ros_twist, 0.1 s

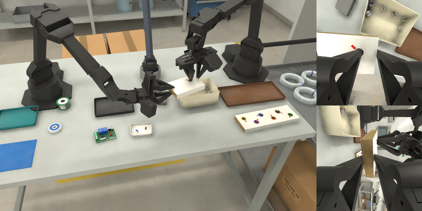R 318 21 997, -16 97 -17, -7 16 99, 20. L 283 119 1012, -4 6 -100, -30 95 7, 27. Camera 1032 -176 1562, -74 15 -65, 20 98 0

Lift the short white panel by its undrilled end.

right_twist: {linear: {x: 0.010, y: -0.007, z: 0.000}, angular: {x: 0.01, y: -0.03, z: -0.02}}
right_gripper: {position: 0.009}
left_twist: {linear: {x: 0.010, y: -0.007, z: -0.001}, angular: {x: 0.00, y: -0.02, z: -0.01}}
left_gripper: {position: 0.017}
